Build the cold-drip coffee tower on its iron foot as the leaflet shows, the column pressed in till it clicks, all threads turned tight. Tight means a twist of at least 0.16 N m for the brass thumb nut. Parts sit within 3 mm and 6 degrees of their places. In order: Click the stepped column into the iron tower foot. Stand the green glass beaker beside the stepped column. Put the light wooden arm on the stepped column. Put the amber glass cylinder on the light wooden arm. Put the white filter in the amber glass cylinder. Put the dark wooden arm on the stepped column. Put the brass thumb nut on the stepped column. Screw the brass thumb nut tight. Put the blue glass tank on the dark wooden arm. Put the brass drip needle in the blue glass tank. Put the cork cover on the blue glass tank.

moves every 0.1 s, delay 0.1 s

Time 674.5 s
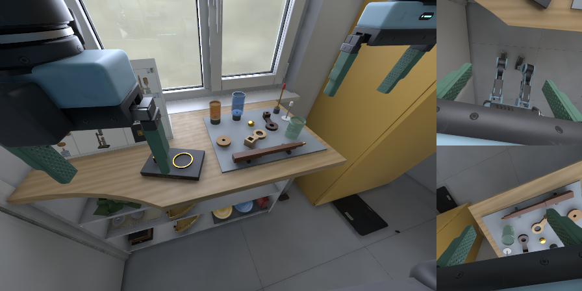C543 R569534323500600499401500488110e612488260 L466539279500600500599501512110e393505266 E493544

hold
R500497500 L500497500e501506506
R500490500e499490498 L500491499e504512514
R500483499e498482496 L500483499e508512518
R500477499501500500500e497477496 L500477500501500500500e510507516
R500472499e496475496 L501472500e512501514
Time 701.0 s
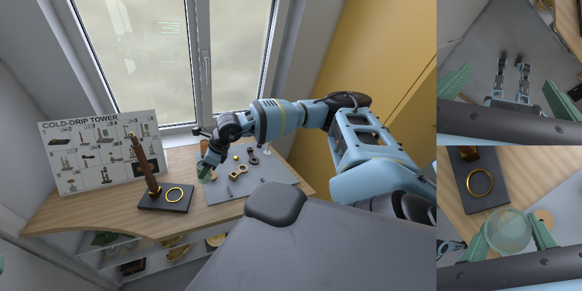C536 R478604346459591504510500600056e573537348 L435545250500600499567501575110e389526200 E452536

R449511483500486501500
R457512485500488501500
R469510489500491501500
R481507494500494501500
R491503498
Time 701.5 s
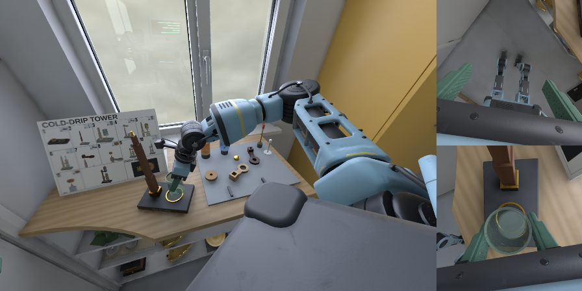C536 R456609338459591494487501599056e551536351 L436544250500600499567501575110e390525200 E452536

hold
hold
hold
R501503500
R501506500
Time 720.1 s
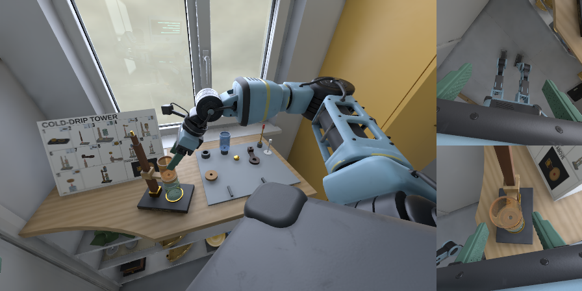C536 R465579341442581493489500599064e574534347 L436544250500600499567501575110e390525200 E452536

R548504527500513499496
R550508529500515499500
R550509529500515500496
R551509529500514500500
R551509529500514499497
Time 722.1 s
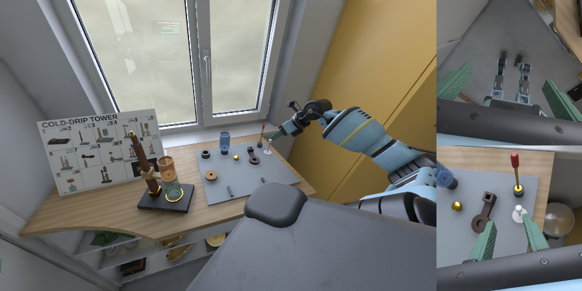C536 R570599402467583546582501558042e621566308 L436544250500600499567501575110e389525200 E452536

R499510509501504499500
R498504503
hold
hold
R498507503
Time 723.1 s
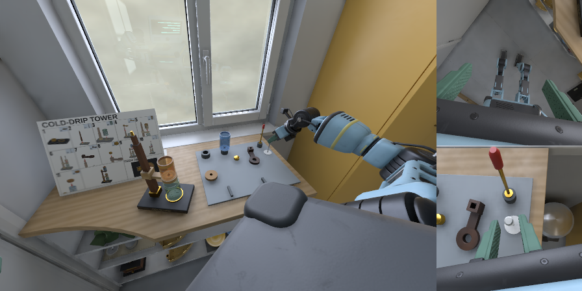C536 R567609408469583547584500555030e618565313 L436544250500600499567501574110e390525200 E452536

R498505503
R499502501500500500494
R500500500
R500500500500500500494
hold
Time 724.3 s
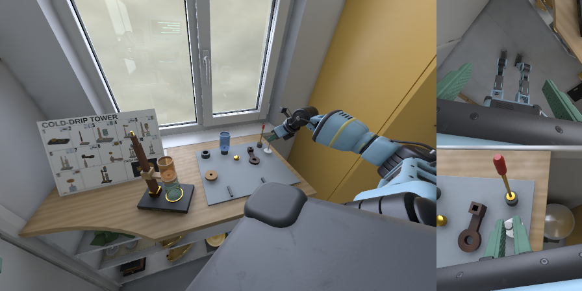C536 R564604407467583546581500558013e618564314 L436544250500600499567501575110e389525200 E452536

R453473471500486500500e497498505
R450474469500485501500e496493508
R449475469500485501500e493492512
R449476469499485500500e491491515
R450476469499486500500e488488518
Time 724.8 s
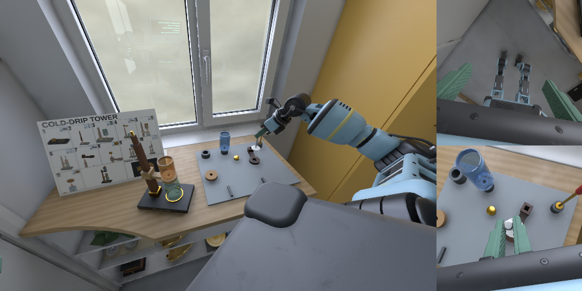C536 R538589391456582536563500578013e615561319 L436544250500600499567501575110e390525200 E452536

R451476468500486500500e486487519
R450475468500485501500
R450475468500485501500
R450476468500485500500
R450476468500486500500
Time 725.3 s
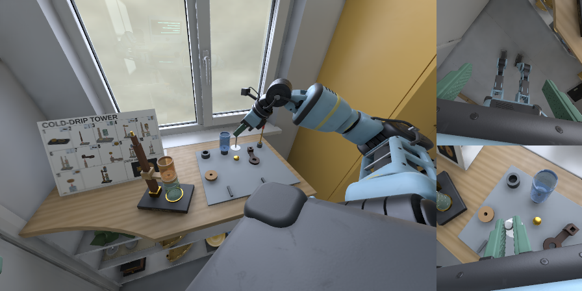C536 R508575372447582521537500593013e605551331 L436544250500600499567501575110e389525200 E452536

R451476469500486501500
R451476469499486501500
R451475468499485500500
R451476468500485500500
R450480467500485500500
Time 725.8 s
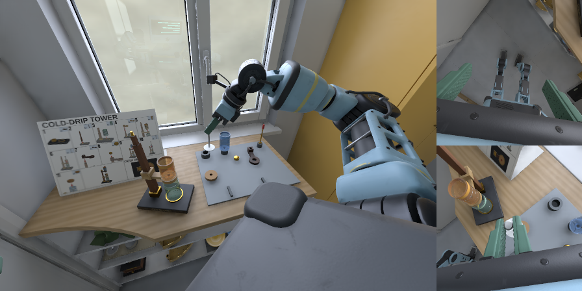C536 R481562355444583505510501599013e586536343 L436544250500600499567501575110e389525200 E452536

R450486467500486501500
R453494469500487501500e459478509
R457499472500488501500e460483507
R469501480500491501500e469492505
R481503488500495500500e482497503
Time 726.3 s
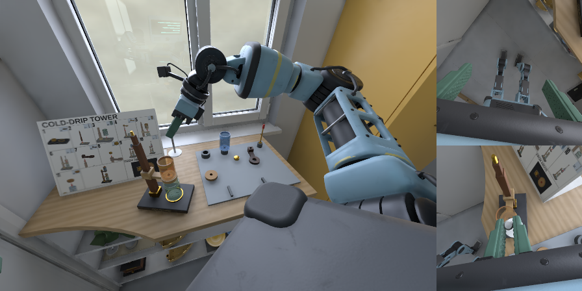C536 R459558340444582493489501599013e565527348 L436544250500600499567501575110e390525200 E452536

R492502495500498500500e492498501
R498500499e499499500
Re501500500
hold
hold
R500503500500500501500
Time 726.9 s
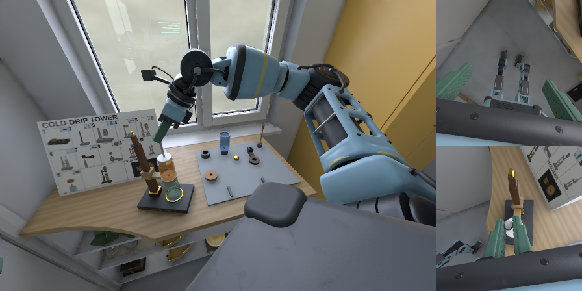C536 R456559338444582491486501599013e562527348 L436544250500600499567501575110e389525200 E452536

R501506500500500502500
R501508500
R500509500
R499513500
R500519500
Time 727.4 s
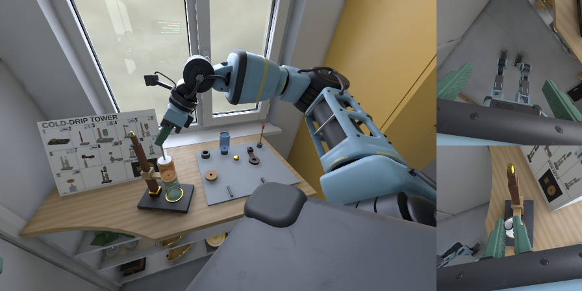C536 R456563338442581491486501599013e564529349 L435544250500600499567501575110e389525200 E452536

R500524501
R499527501
R499523500e502505501
R499518500
R499512500501500500500
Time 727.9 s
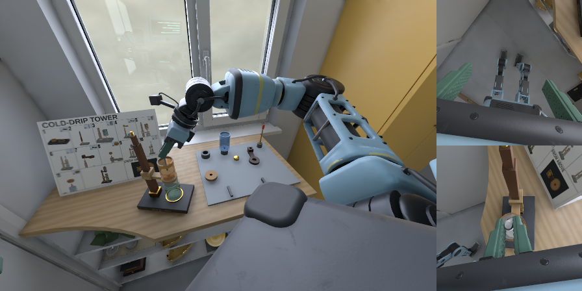C536 R455576338442581491486501599013e564533349 L435544250500600499567501575110e389525200 E452536

R499509500
hold
hold
R500500500
hold
R500500500500500500519
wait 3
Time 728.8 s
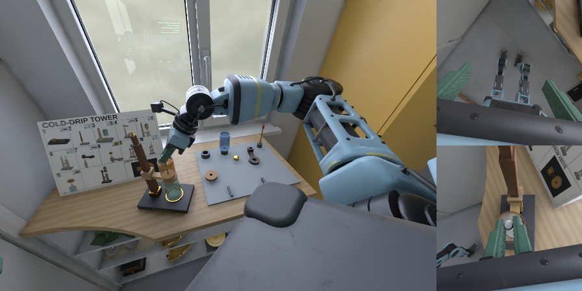C536 R455579338443581491485500599013e564533350 L436544250500600499567501575110e389525200 E452536

hold
hold
R501499500
R507493502
R516488506500502500503
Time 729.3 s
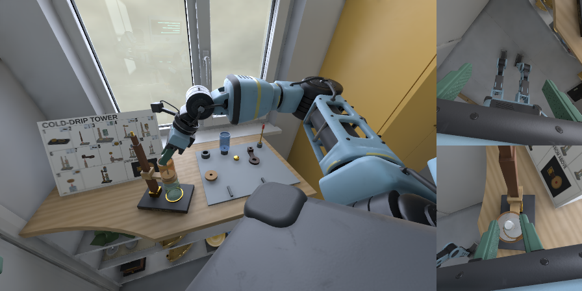C536 R456578338443581491485500599032e565533349 L436544250500600499567501575110e389525200 E452536

R528495517500509498500
R538506529500517496503
R544514536500522495500
R545519538499523495503
R545521538499524495500
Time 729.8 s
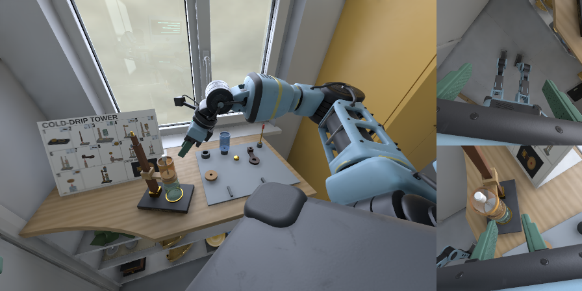C536 R476581353448585508516500599041e582539345 L435544250500600499567501575110e389525200 E452536

R544520537499523495504
R544520537498523494500
R544520536497523494503
R545520536497523495500
R546521536497523495503
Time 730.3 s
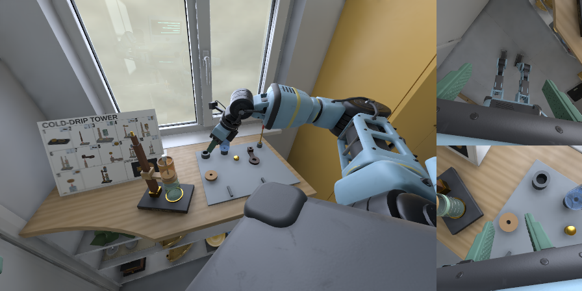C536 R501592373464590524557501582048e595546339 L436544250500600499567501575110e389525200 E452536

R546520536497523496500
R545520535497523496500
R545520535496523496500
R545520535496523497500
R545520535496523497500
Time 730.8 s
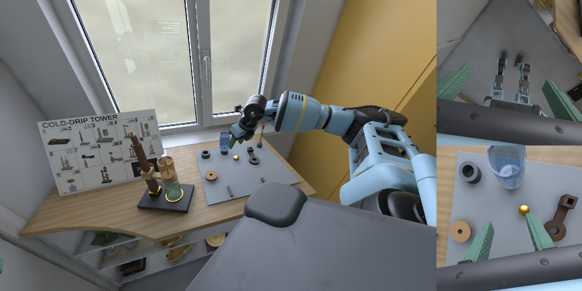C536 R526603393482594529587500550051e600549335 L436544250500600499567501575110e389525200 E452536

R544520533495523497500
R536523529495522498500
R526526524496520499500
R514523515498514499500
R506517508499509499500
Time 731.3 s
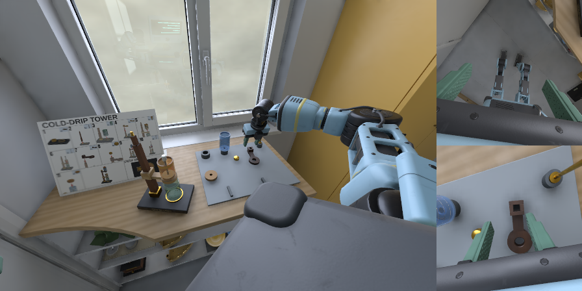C536 R542614406495597526599500516051e597549337 L435544250500600499567501575110e389525200 E452536

R500508503
hold
R500500500500500500500
hold
R500501500
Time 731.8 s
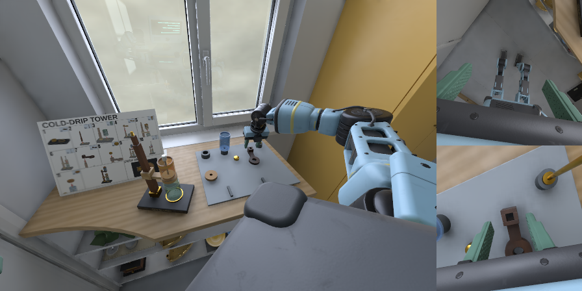C536 R543618408497597525599500511051e596549338 L435544250500600499567501575110e389525200 E452536

R499507501
R500514502500500499494
R500518503
R500518504499500500491
R500514504
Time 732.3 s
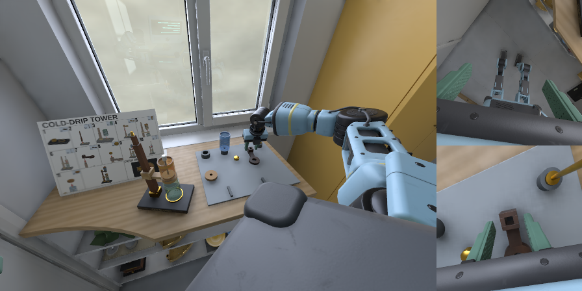C536 R543624409498597525599499511039e593550340 L436544250500600499567501575110e389525200 E452536

R500511503500500500462
R500506501
hold
hold
R500500500
R499491499500499500500
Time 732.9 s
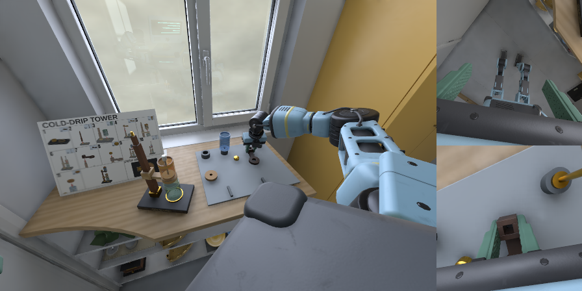C536 R543627410498597524599499511026e592551341 L435544250500600499567501574110e389525200 E452536

R496479497500497500500
R483469489500492500500
R469464480500487500500
R460463474500484500500
R458465473500484500500
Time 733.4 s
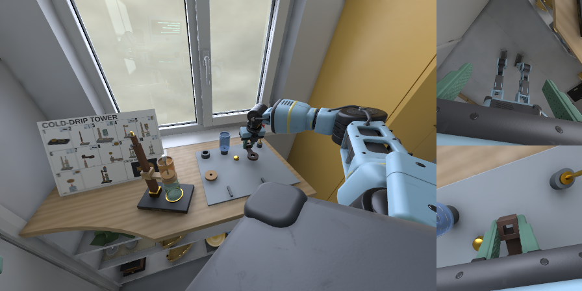C536 R531611402493597524596499529026e593549340 L435544250500600499567501575110e389525200 E452536

R457466472499484500500
R456466472499484500500
R457467472500485500500e483490510
R456466472500484501500e480487510
R457466472499484501500e477487510
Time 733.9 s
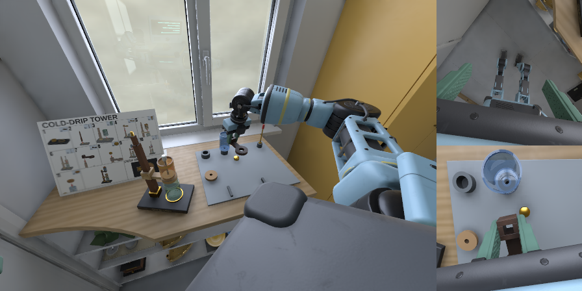C536 R510595388487597522585499553026e586544344 L436544250500600499567501575110e389525200 E452536

R457467472499484500500e474486511
R458467473500485500500
R457466472500484500500
R457467472500484500500
R457466472500485500500
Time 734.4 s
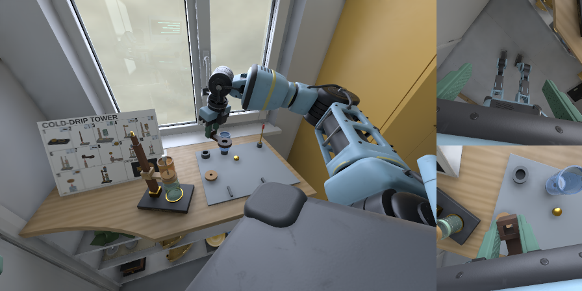C536 R484574372481597516563500578026e569536349 L435544250500600499567501575110e389525200 E452536

R457466471500485500500e463479503
R457466471500484501500
R458466472500484501500
R458468472499484500500
R455472470500484500500
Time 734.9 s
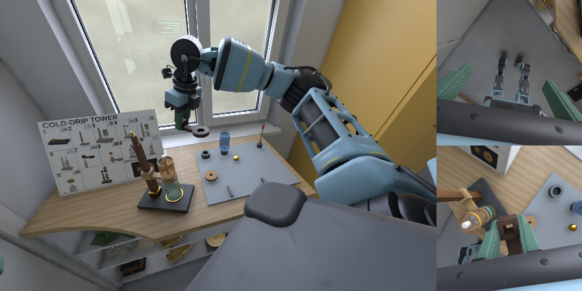C536 R463558358477597510540500592026e547526349 L435544250500600499567501575110e389525200 E452536

R453480468500484500500
R455490470500485500500e458488489
R460497474500487501500
R471501481500491501500
R482502488500494501500
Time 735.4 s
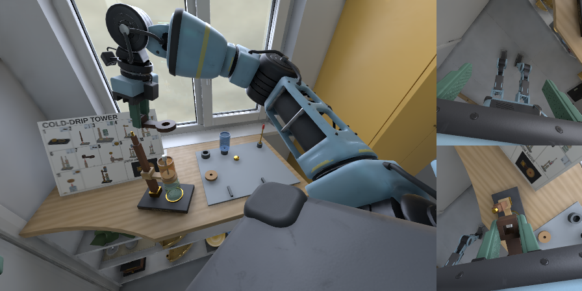C536 R440551342475597503513501599026e526520344 L436544250500600499567501575110e390525200 E452536

R492502494
R498501498500499500500
R500500500
hold
R500501500
R500507501
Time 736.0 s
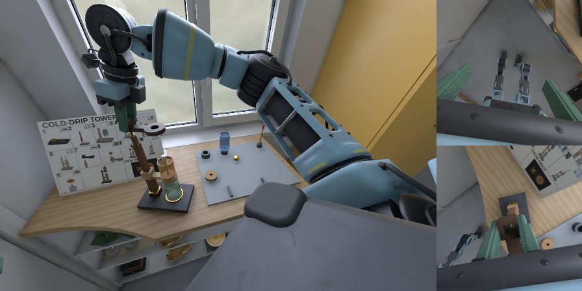C536 R437551340475597502509501600026e524521343 L436544250500600499567501575110e389525200 E452536

R501513502
R501513502
R500510501
R500509500
R500508500
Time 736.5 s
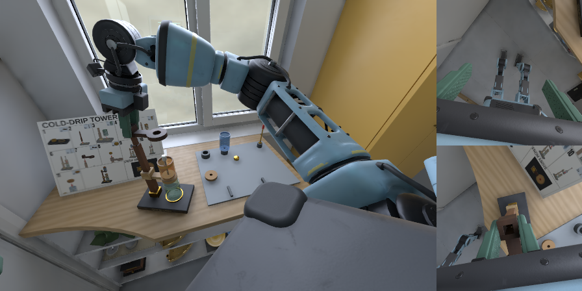C536 R437557340475597502510501600026e525524344 L435544250500600499567501575110e389525200 E452536

R500507500
hold
hold
hold
R500507500
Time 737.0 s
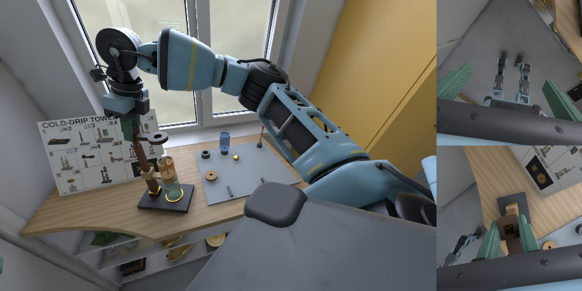C536 R437559340475597502510501600026e525524345 L435544250500600499567501575110e389525200 E452536

R500514500
R500514500
R500510500
R500505501
hold
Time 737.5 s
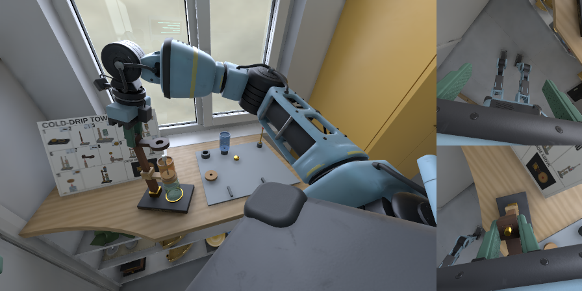C536 R437564340475597502509501600026e526527346 L435544250500600499567501575110e389525200 E452536

hold
hold
R500501500500500500518
hold
hold
hold
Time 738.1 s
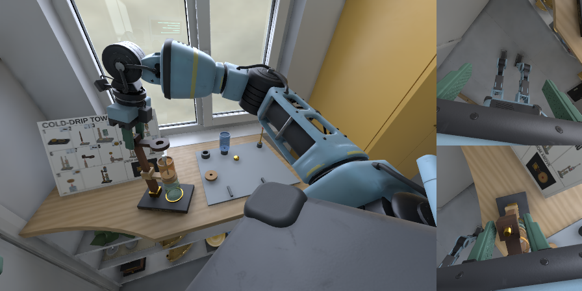C536 R437564340475597502510501600044e526527346 L435544250500600499567501575110e389525200 E452536

R501494500
R504485500
R507474500
R511465500
R519467506500502499500
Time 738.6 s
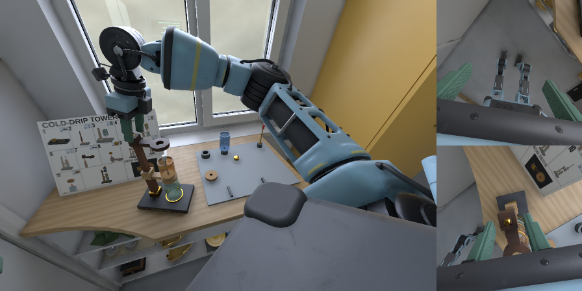C536 R440554340475597502510501600044e527523345 L435544250500600499567501575110e389525200 E452536

R532477516500506498500e523488502
R541491525499509497500e533495505
R546501531499510497500
R547512532499511496500
R545520530499511496500
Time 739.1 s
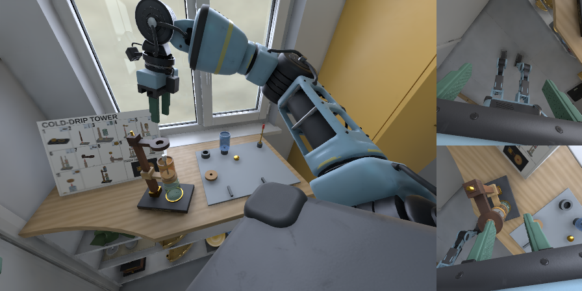C536 R461550353480598505526501597044e545522348 L436544250500600499567501574110e389525200 E452536

R542529528499511496503
R538534526499511496500
R537537526499511496503
R537538526498511497500
R538538525498511497500e530516498
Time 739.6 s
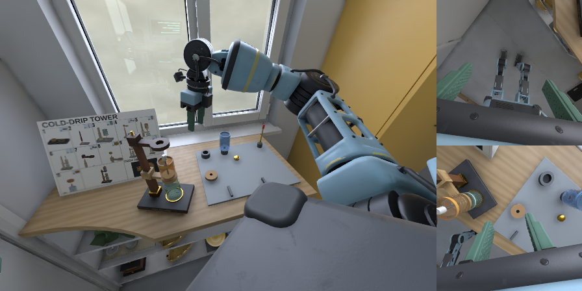C536 R485570369488599505547501588049e563533349 L436544250500600499567501575110e390525200 E452536

R537537524499511497500e529513496
R537537525499511497500
R537538525498511497500
R537537525498511497503
R537538525498511497500
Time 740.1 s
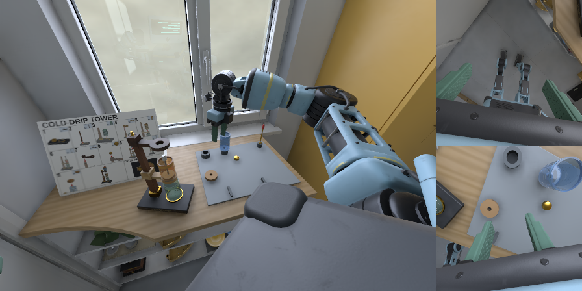C536 R506591383495600504565500576052e577541347 L436544250500600499567501575110e389525200 E452536

R537538524498511497500
R536538524498511497500
R531539521498510498500
R522540514498510498500
R512535508498508498500
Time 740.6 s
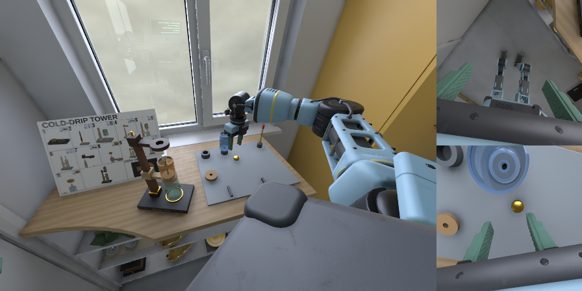C536 R522612393500600499578500562052e582547346 L436544250500600499567501575110e389525200 E452536

R505524503499505499500
R501514501e499499500
R500506500500501500500
hold
hold
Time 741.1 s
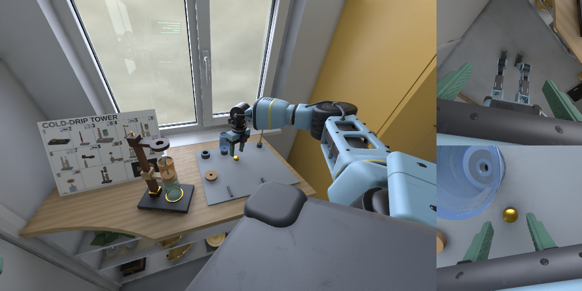C536 R522618394501600499580500560052e580548346 L435544250500600499567501575110e389525200 E452536

hold
R501506500
R502514500501500500494
R502518500
R501517499
R500514499500500500494
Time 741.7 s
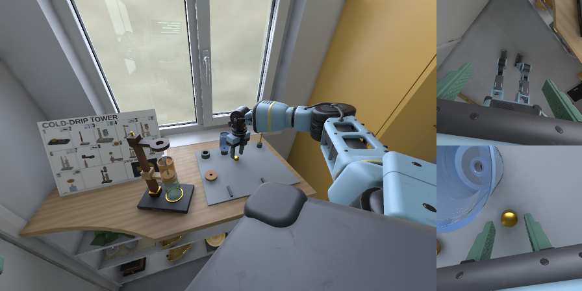C536 R523625394501600499580500560046e580550346 L435544250500600499567501575110e389525200 E452536

R500511500
R500506500500500500494
R500502500
R500500500500500500494
R500500500
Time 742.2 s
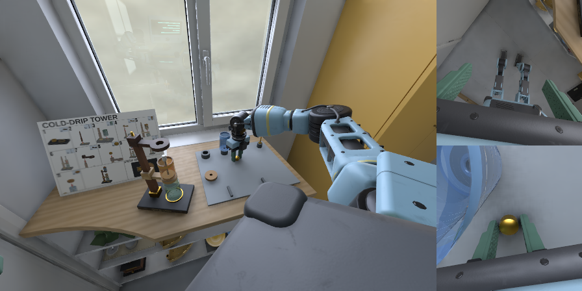C536 R523628394501600499580500559028e579551347 L435544250500600499567501575110e389525200 E452536

R500500500500500500494
hold
hold
R500498500
R499489499500497500494
R495478497500491500500
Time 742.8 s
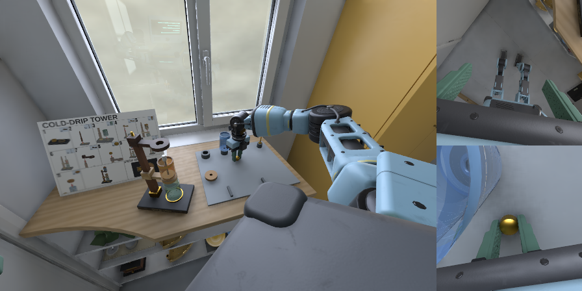C536 R523627393501600499580500560026e580550346 L435544250500600499567501575110e389525200 E452536

R485468491500480500500
R473462483500469500500
R465459479500463500500
R464461477500462500500e483487506
R463462476500462500500e480484506
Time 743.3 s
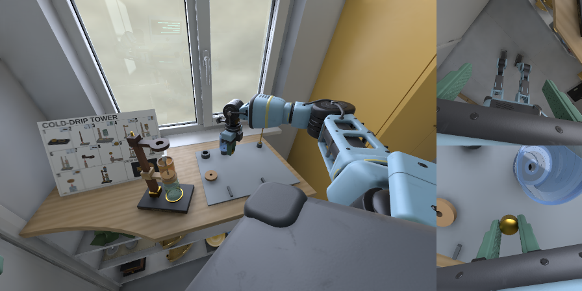C536 R510608386501600500541500591026e576545348 L435544250500600499567501575110e389525200 E452536

R463461476500462500500
R463461477500462500500
R462462476500463500500
R462462476500463500500
R463461477499462500500
